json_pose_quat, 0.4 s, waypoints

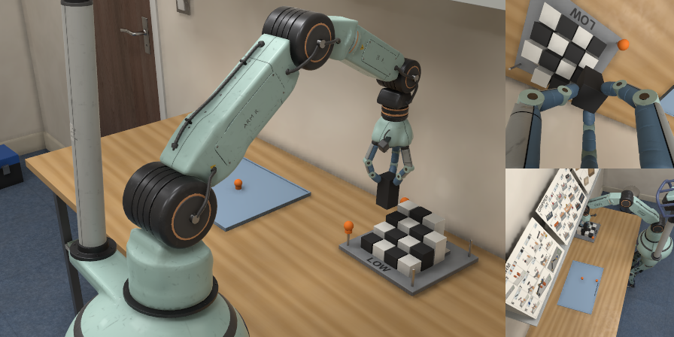R 608 65 190, -1 1 -100, 2 100 1, 36, tips 0 -25 145, 23 12 146, -24 12 146. Base. Camera -469 -856 897, 53 72 -44, 80 -60 -3
{"arm": {"position": [0.608, 0.065, 0.190], "rotation": [0.004, -0.010, -1.000, -0.007], "gripper": 0.036, "thumb": [0.000, -0.025, 0.145], "index": [0.023, 0.012, 0.146], "middle": [-0.024, 0.012, 0.146]}, "base": [0.000, 0.000, 0.000]}

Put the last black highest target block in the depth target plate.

{"arm": {"position": [0.672, -0.068, 0.178], "rotation": [0.002, -0.015, -1.000, -0.003], "gripper": 0.021, "thumb": [0.000, -0.012, 0.140], "index": [0.001, 0.003, 0.136], "middle": [-0.001, 0.004, 0.135]}}
